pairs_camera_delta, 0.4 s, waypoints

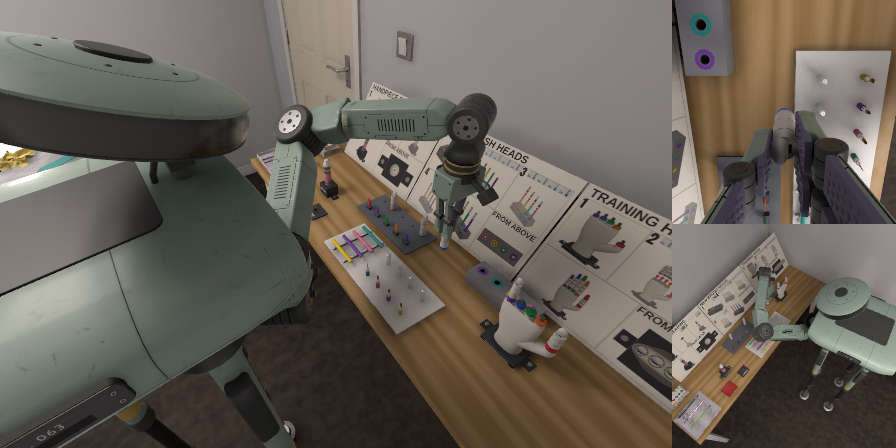R 246 4 721, 7 74 67, -87 37 -32, 15. Base. Camera 723, -7 -74 -67

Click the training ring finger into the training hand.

position x=+46 y=+89 z=-130 rotation rx=-0.3 ry=+0.1 rz=+0.0 grip=-7 | base forward=+0 left=+0 turn_left=+0.0
